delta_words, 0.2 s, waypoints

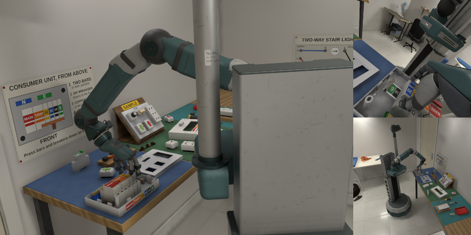R -193 515 1001, 10 99 12, 86 -2 -51, 38, tips 15 10 124, 15 82 126, 7 44 68. Base. Camera 586, -2 31 95, 100 6 0

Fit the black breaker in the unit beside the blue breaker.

R up 5 tipaway 0 close 1t500500500i501500500m500500505 B500500500
